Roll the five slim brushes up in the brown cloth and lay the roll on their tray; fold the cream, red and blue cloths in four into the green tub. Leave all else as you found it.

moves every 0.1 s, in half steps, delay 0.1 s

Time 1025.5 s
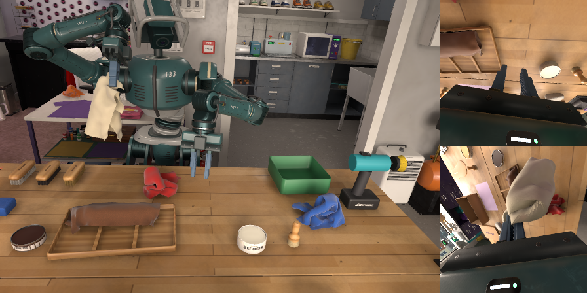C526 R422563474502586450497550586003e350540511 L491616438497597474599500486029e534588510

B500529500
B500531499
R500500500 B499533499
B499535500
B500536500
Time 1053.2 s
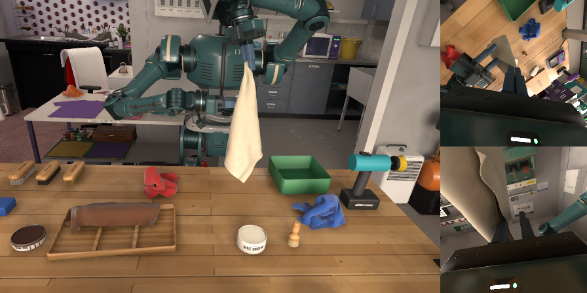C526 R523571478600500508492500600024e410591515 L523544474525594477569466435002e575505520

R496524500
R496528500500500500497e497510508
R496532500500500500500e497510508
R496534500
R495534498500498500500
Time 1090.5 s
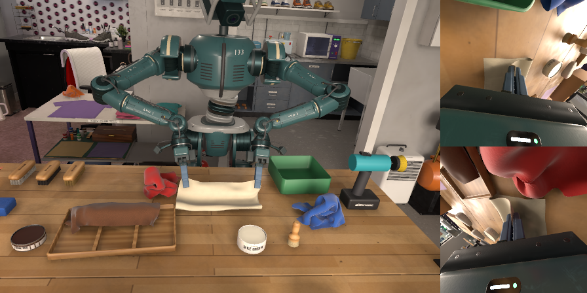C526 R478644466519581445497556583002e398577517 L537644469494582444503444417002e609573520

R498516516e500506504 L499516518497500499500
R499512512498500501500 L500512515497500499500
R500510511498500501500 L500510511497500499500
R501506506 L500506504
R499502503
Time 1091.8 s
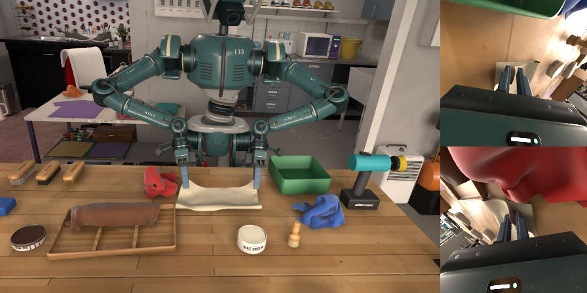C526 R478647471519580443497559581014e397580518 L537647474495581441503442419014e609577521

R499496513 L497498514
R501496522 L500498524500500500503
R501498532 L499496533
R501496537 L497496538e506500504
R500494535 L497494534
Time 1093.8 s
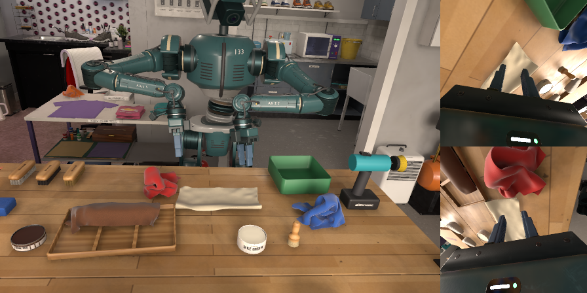C526 R469624486511594467497534594033e390565521 L527629485515594469554466423033e595575511

R473478499512502508500 L478494484511468506500
R472480497512502508500 L478492484510470507500
R474482496510502507500 L479494483509470505500
R477484497509502505500 L479496483509472505503
R479486496509500505500 L482496484509474505500
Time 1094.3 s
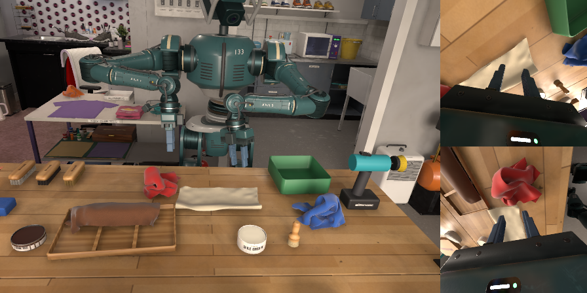C526 R462618485505597476497524597036e388560522 L521628480516597483577477440039e586577508

R481488497507500506504 L483496486506478504500
R484490498507502506500 L486496489505482502500
R488490499 L490496491505486502500
R493494499503500501500 L493498494
L497500499500498500500
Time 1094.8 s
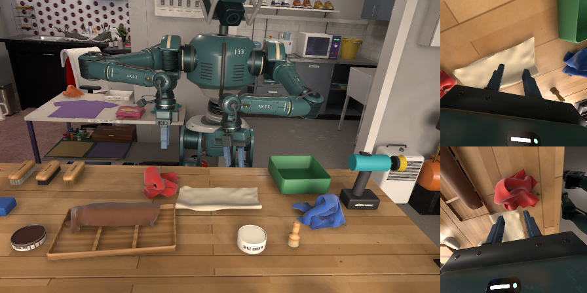C526 R457615484501598482497518598040e387558523 L517627477516598492587483453039e580577506

hold
hold
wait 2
L495508493500492504503
L487516486500484509500
L480522480500478509500
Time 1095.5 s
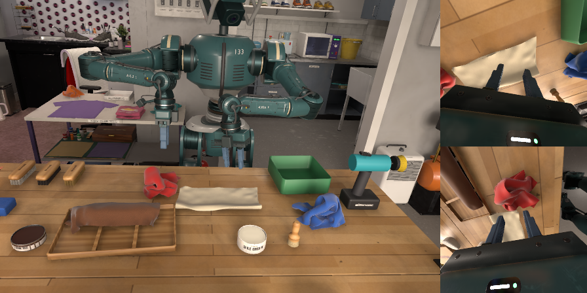C526 R457615484501598483496517598040e387558523 L517628476514599493589484457042e580578506

L479524477500474511500
L476528476501470513500
L475530474499468513503
L475532474499470512500
L477532477500474511500e481514502
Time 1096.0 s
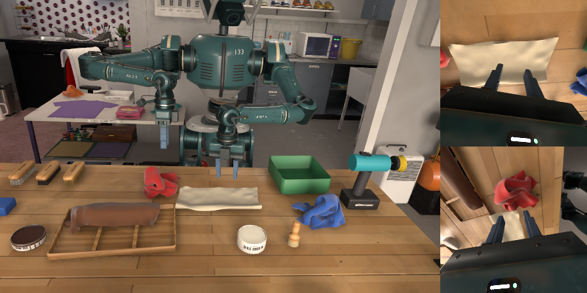C526 R457615484501598483496517598040e387558523 L510635469505600496598495482045e575583507

L481530482501478508500e483510501
L486530484501482506500
L489528490502486504500
L492528492503490501500
L496530495502492499500
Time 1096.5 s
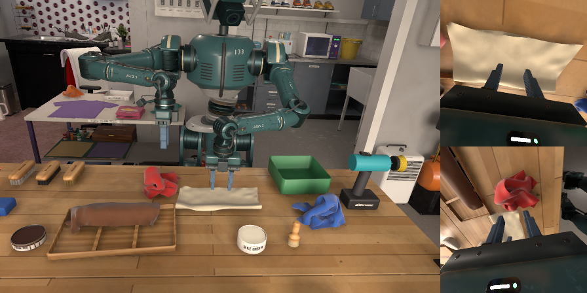C526 R457615484501598483496517598040e387558523 L506644465500600498600500500045e570587507

L497530497502494499500
L497524497503496501500
L497518497503496501500
L499510498
L500504500
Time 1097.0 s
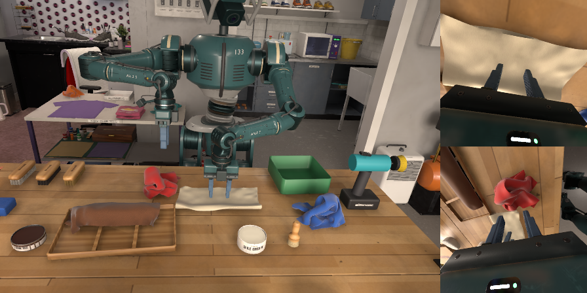C526 R457615484501598483496517598040e387558523 L505650464500600500600500505045e566589508

hold
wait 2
L500502500
L500506500
L500508500
L500506500
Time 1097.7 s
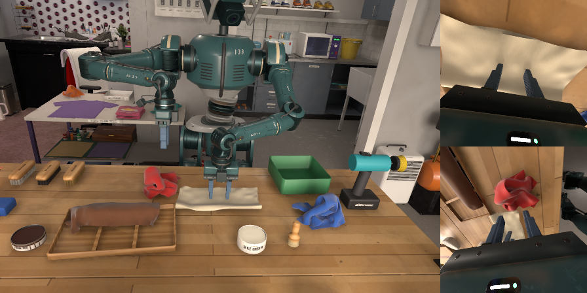C526 R457615484501598483496517598040e387558523 L505651464500600500600500505045e566590508

L500506500
L500506500
hold
L500504500
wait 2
L500504500500500500491
hold
L500506500
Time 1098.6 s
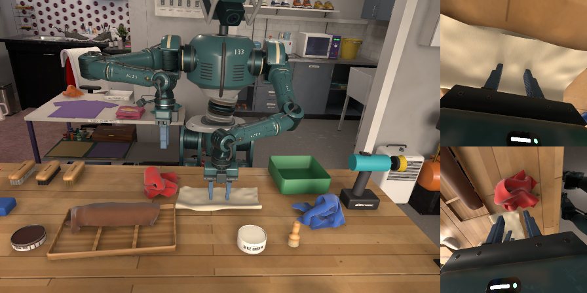C526 R457615484501598483496518598040e387558523 L505652464500600500600500505045e566590509

R500500500
hold
hold
L500506500500500500490
hold
hold
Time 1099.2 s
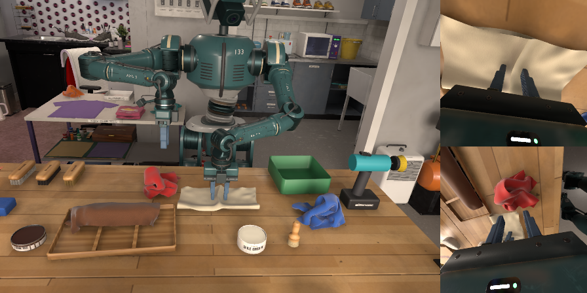C526 R457615485501598483496518598040e387558523 L505652464500600500600500505028e566590509

hold
L501508502502500499490
L501508502502500499490
L501506502
hold
L503506501500500500492
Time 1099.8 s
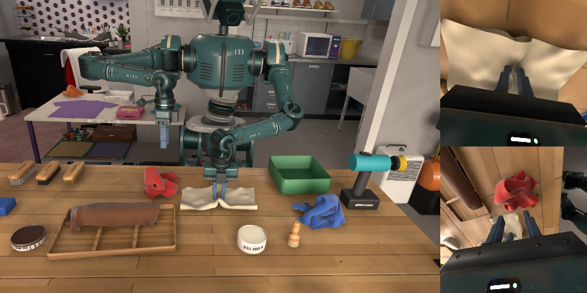C526 R457615484501598483496518598040e387558523 L505652464500600500600500505017e565590508

hold
hold
L500508500
L500508500502500499495
L501506502500500500495
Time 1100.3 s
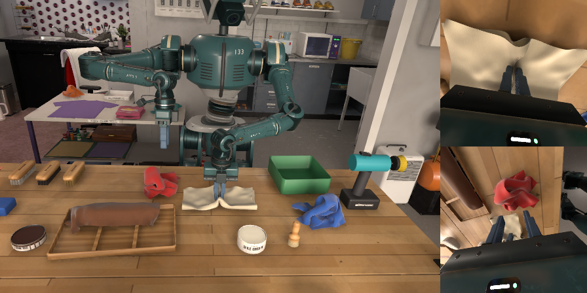C526 R457615485501598482496518598040e387558523 L505652464500600500600500505005e565590509

L503506501500500500500
hold
L503508501
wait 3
L503506501
hold
hold
L503508501
hold
hold
L503506501
hold
hold
L503508501
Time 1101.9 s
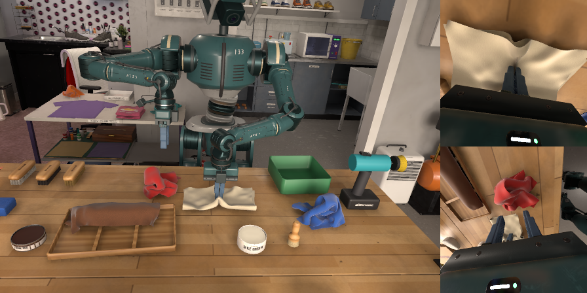C526 R457615485501598482496518598040e387558523 L505652464500600499600500505003e566590509

hold
hold
L503506501
hold
hold
L503508501
hold
hold
L503506501
hold
L503508501
hold
hold
L503506501
hold
hold
L503508501
hold
hold
L503506501
hold
L503508501
hold
hold
L503506501
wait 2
L503508501
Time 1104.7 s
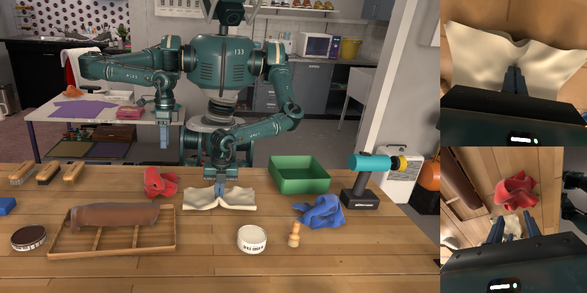C526 R457615485501598482496518598040e387558523 L505652464500600499600500505003e565590509

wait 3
L503506501
hold
hold
L501494502
L503486501
L502476499
L503470501
L501464502
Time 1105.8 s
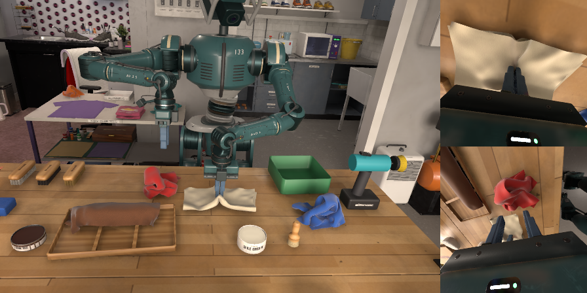C526 R457615484501598483496517598040e387558523 L505650464500600500600500505003e566589508

L501462502
L503462501
L503462501
L501464502
L500468500
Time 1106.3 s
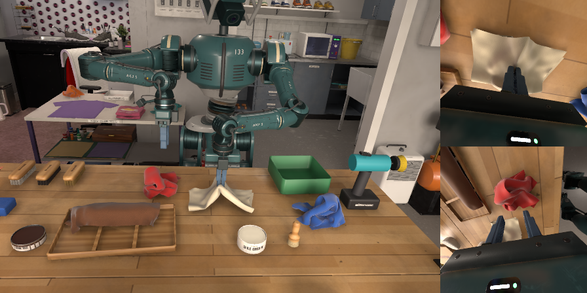C526 R457615484501598483496517598040e387558523 L506639465500600500600500505003e568586507

L500474500
L501480502
L503490501
hold
hold
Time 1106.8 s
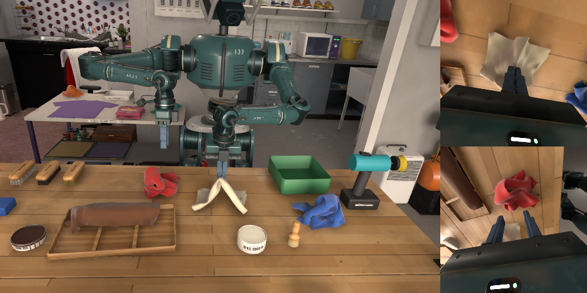C526 R457615484501598483496517598040e387558523 L506633465500600500600500505003e569583506

hold
hold
L500488500
L501476502497500499500
L503468501
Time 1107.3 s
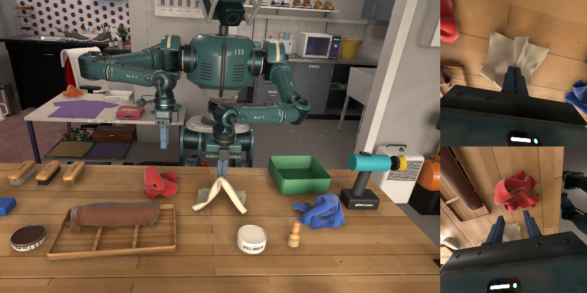C526 R457615484501598483496517598040e387558523 L506631465500600500600500505003e569583506

L503462503496498500500
L503458503496498500500e510478493
L504458505
L504460505497500499500
L506462504497498499500
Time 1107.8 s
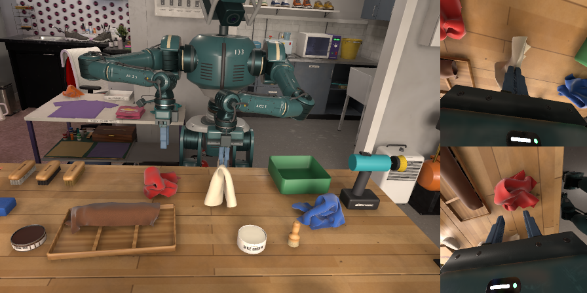C526 R457615484501598483496517598040e387558523 L507620466500600496600500506003e571578504

L510466509
L516470512e523478498
L524470520500498500500e537466499
L532470523e545462502
L539470529502496499500e546468506
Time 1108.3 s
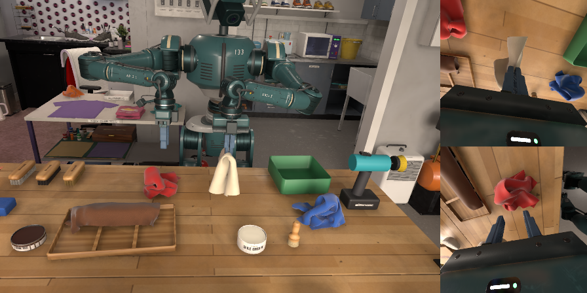C526 R457615484501598483496517598040e387558523 L512611469501600495600500508003e577572504

L542472532e548474510
L542474532500498500500e551468512
L542474532500498500500e550470515
L540476531e544478516
L535480526503498501500e538488516
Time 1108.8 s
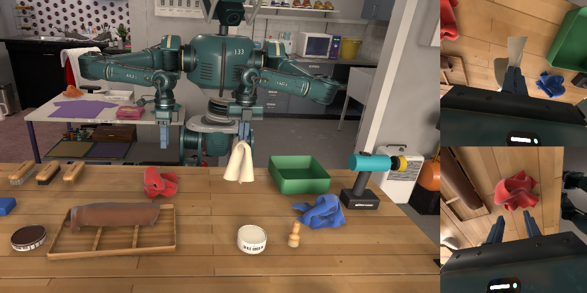C526 R457615484501598483496517598040e387558523 L523604478501600495599499510003e590564507

L529484522502496499500e532482514
L522488516e527476512
L511492510e513480505
L503498503
hold
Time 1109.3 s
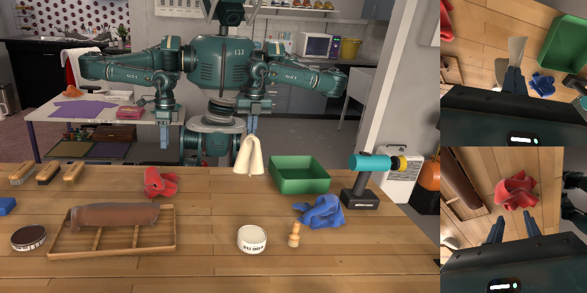C526 R457616485501598483496517598040e387558523 L529601483501600495599499512003e598559510

hold
hold
hold
hold
hold
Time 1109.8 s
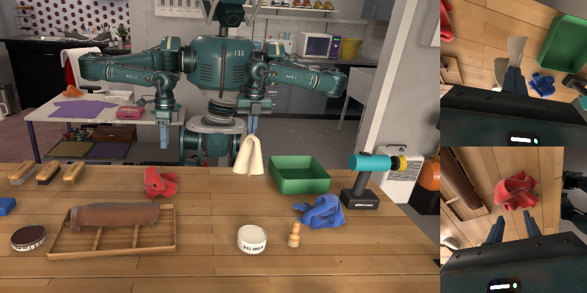C526 R457615484501598483496518598040e387559523 L529600483501600495599499512003e598559510

hold
hold
hold
hold
hold
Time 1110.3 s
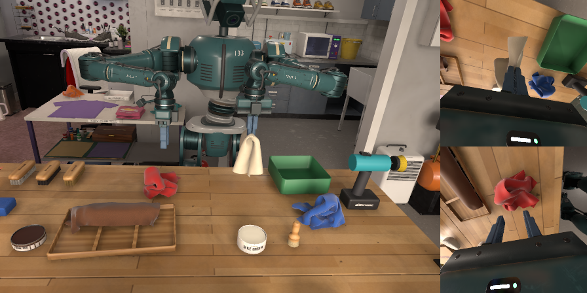C526 R457615484501598483496517598040e387559523 L529600482501600495599499512003e598559510

hold
hold
hold
hold
hold
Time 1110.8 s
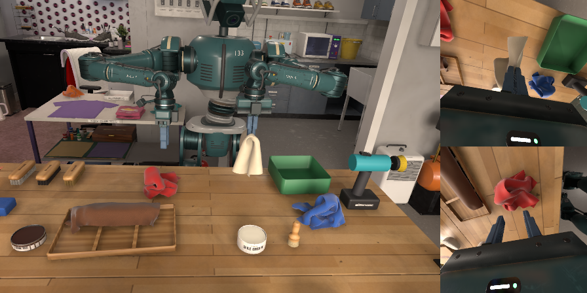C526 R457615484501598483496517598040e387559523 L529600483501600495599499512003e598559510

hold
hold
hold
hold
L513504514502500504500
L530508528502500505500
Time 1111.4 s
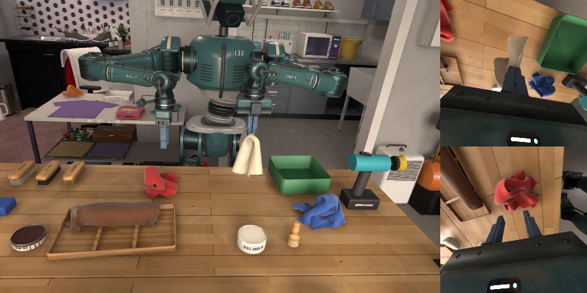C526 R457615484501598483496517598040e387559523 L529600483501600495599499512003e598559510

L541512539503500507500
L546514541504500509500
L549516537504500509500
L549518533504500509500
L551520526503500512500
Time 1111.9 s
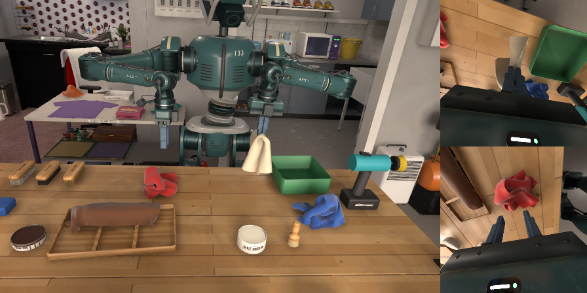C526 R457615484501598483496517598040e387559523 L539603491495600498599505512003e612562520

L552522519501500513500
L552524514499500513500
L553526512497500514500
L552528510498500516500
L552530508498500516500
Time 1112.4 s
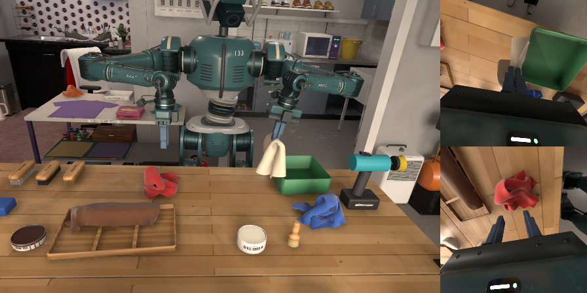C526 R457615484501598483496517598040e387559523 L554610497482598498598518512003e627565539

L551532506497500519500
L548534505498500521500
L548536505498498521500
L547538503498498521500
L544538505497500519500
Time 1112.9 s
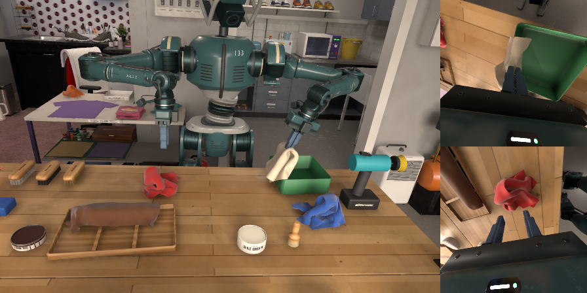C526 R457615484501598483496517598040e387559523 L568619499464593496593536511003e635564559

L541538504496500517500
L537538504498500516500
L535536504499500513500
L532534503499500512500
L529532502499500512500
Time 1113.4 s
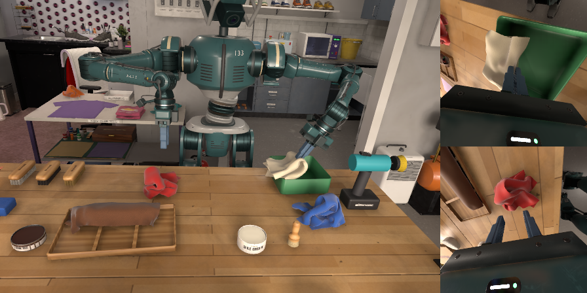C526 R457615484501598483496517598040e387559523 L578629500451587495586549511003e637562569

L523528503498500510500
L519522503499500507500
L512512501
hold
hold
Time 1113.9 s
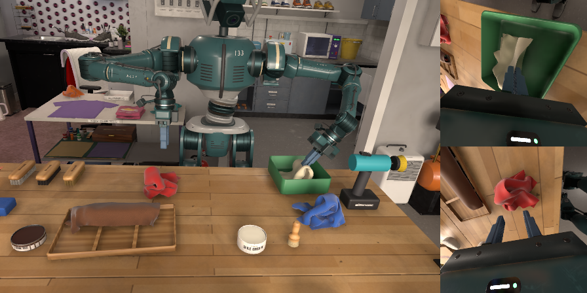C526 R457615484501598483496517598040e387559523 L585636501443582494582557510003e637562570

hold
L500502500
L504504500
L510506502
L510506502
L510506502
L510506502499500498500
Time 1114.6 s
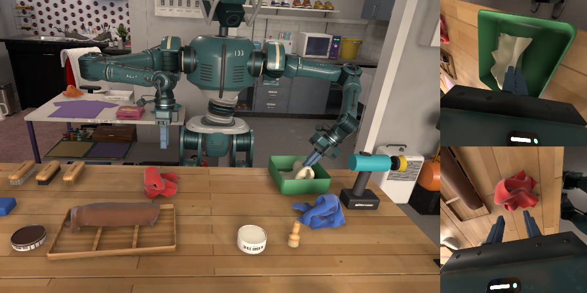C526 R457615484501598483496517598040e387559523 L586638501444582494582557510003e637562571

L512506501
L511506500501500497500
L509506500
L507506501
L510508502499500498500
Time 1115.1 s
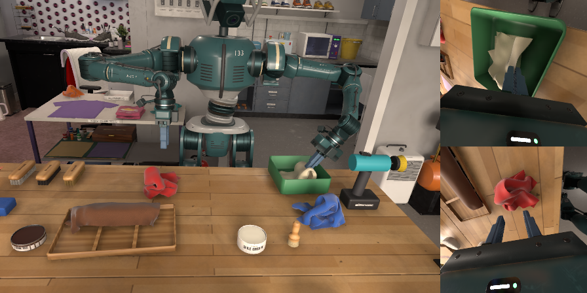C526 R457615484501598483496517598040e387559523 L589639501445583494583555510003e637562571

L510508502
L510508502501500497500
L509508500502500495500
L509510500501500493500
L507510501500500491500
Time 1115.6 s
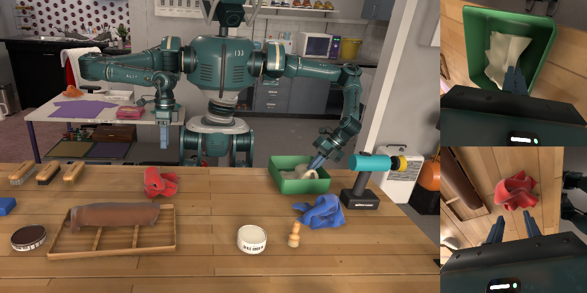C526 R457615484501598483496517598040e387559523 L592641502447585494584553510003e637562571

L508512503501500488500
L507510501501500487500
L506508499501500488500
L504506500500500491500
hold
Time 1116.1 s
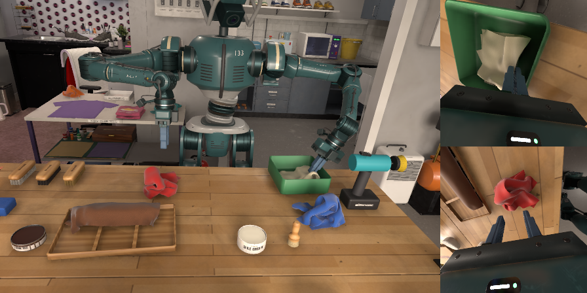C526 R457615484501598483496517598040e387559523 L594644502456590495589544511003e637563570

hold
hold
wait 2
R511496500500500496500 L493490499502500495500
R523494498500498491503 L485478500502500490500
R531492497503498488500 L478468499501500487500
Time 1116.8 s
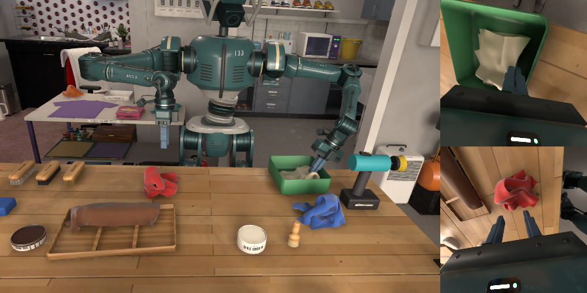C526 R458615484502598483497517598040e387559523 L593644502459591496591541511003e637563570

R536490497503498486500 L475464498502500484500
R543488499503496481500 L474460496502500484500
R545488498502496479500 L475456498502500484500
R547488497502498479500 L479454498502500484500
R549490498504496479503 L483456496502500484500
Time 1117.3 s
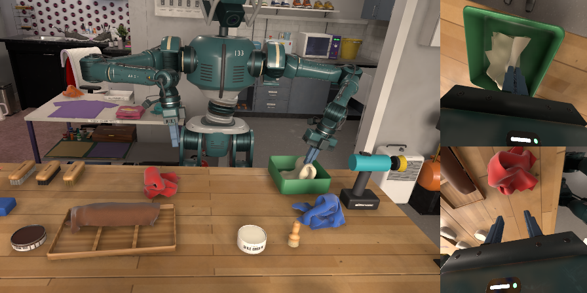C526 R467612484516598485496516599043e389560521 L588635502471596497595529511003e637563568

R555490500505496476500 L487454495504498483500e497496473
R557492501505496476500 L489452494504494485500
R561492499505494472500 L490448493504488483500
R566492502506494469500 L493448494504484483500
R570492500506494469500e515520489 L492448492504482485500
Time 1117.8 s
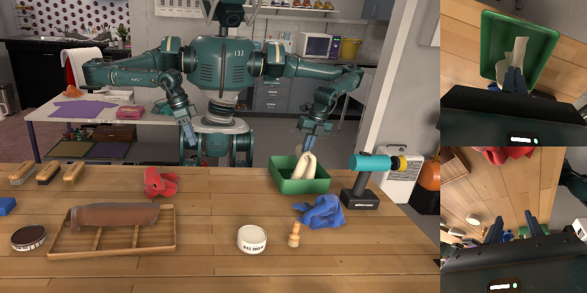C526 R484610484539591491496512599046e392564518 L583620500488599499598512517003e636562561

R568494501506494469500e519520487 L492452492504480485500
R564494501507494471503e519522487 L496460491501478488500
R557494501506496473500 L496472491501478493500
R553496501504496479500 L499480492503478497500
R548498501503498481500 L499486492502476499500
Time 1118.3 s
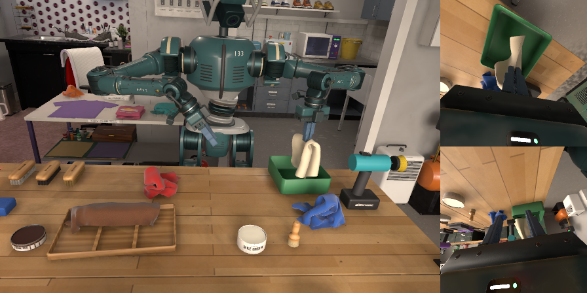C526 R502608484563577499493507600049e398570514 L582608498500600500593500536003e633562553

R546498500503498481500 L498490490503474501500
R544498500504498483500 L500490489503474501500
R544498500504498483500 L500492489501472502500
R545498502504498483500 L500492489501470502500
R542498501504498483500 L500492489501468502500
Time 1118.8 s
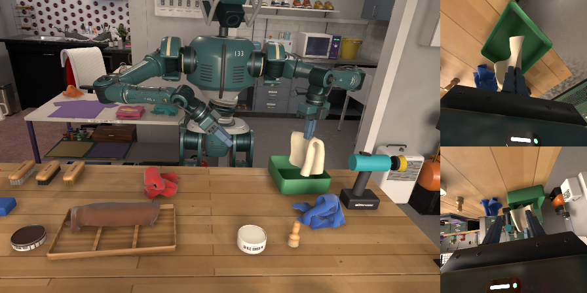C526 R514607484575566503492505600049e404576512 L581605496499600502582500558003e632562549

R542498501503498486500 L500492489502466504500
R541498499503498486500 L500492489502466504500
R539498500503498486500 L499494487499466503500
R538498501503498486500e522516495 L499494487499464503500
R538498501503498486500 L500494489502464504500
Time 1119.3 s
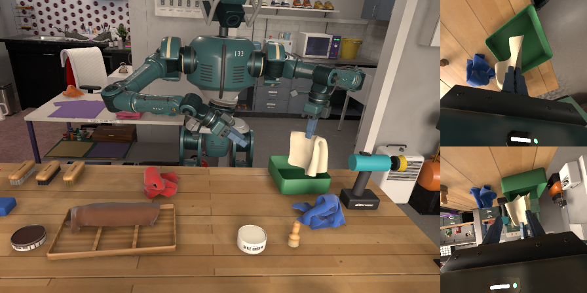C526 R526606484584554506490503599049e410583510 L581603492496600502559501581003e631562548

R535500500503500488500 L501494488502466504500
R534500503503500488500 L501496487502466504500
R533498501501498488500 L499496487501466502500
R531498502502498490500 L500496489501468502500
R529500501502500490500 L502496490501470502500e499494498
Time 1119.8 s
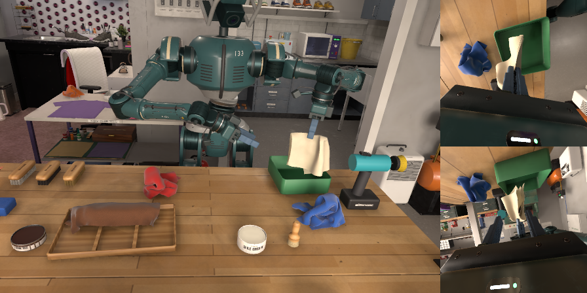C526 R535606485589545509490502599049e417588509 L581602489492600501532501595003e631562547

R529500501502500490500 L502496490501470502500e499494498
R526498500500498491500 L500496491501472502500e498494496
R524498500500498491500 L500498491501474502500
R522500499501500493500 L500498491501478502500
R519500503502500495500 L499498494501480502500
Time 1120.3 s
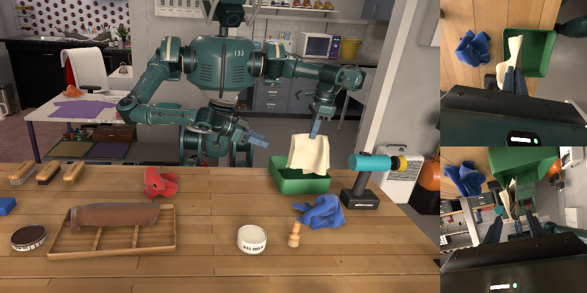C526 R543606485593535511488501599049e423593509 L582601486490600500502501600003e631561546

R516498502502500495500 L500498496501484502500
R513500501502500495500 L500498496501486502500
R508500499
R504500498499500498500
hold
